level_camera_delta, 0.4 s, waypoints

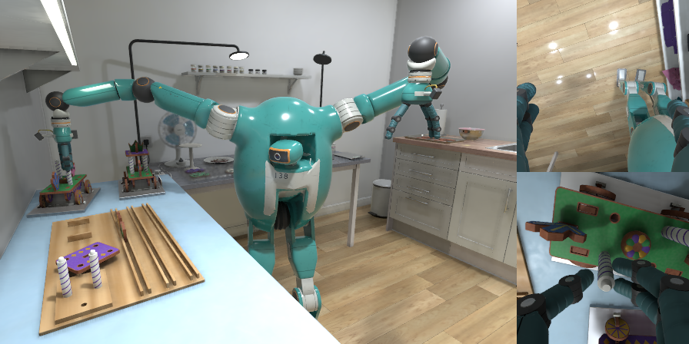R -712 260 1101, -1 100 0, -54 -1 84, 18, tips 0 -18 146, 12 17 147, -12 18 146. L 459 115 906, 0 100 0, -99 0 -15, 126, tips 0 75 145, 12 -74 147, -12 -74 147. Base. Camera 414, 0 25 97, 100 0 0

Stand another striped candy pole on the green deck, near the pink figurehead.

R500495500500500500506t500497500i500504500m500503500 L500500500 B500500500
